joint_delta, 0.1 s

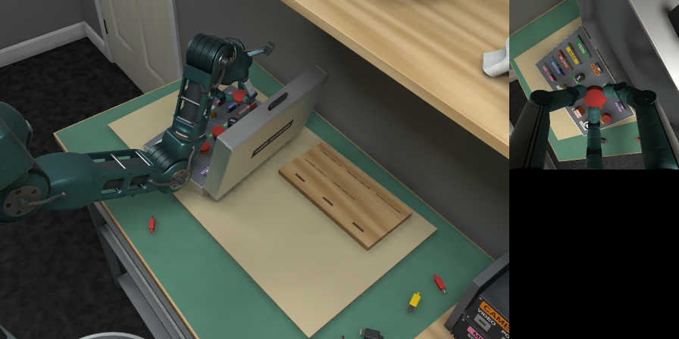R joints 13 53 107 24 -105 163, 619 -71 1097, 31 0 -95, -90 -34 -29, 28, tips 0 -21 152, 20 11 152, -20 12 152. Torso joints 607. Base. Camera -150 -642 1900, 55 37 -75, 58 -82 1

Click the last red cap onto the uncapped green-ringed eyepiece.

R447488386442557494485t500510495i487492493m513492493 B500500500
